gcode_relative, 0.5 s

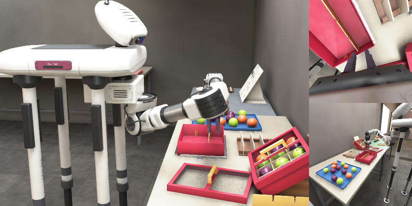R 535 165 970, 1 -1 -100, 94 -34 1, 27. Base. Camera 493 -1426 1481, -13 96 -24, 99 13 -1

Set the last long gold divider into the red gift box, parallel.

G91 G1 X17.9 Y-118.5 Z5.6 A2.4 B0.6 C-17.4 S26.8
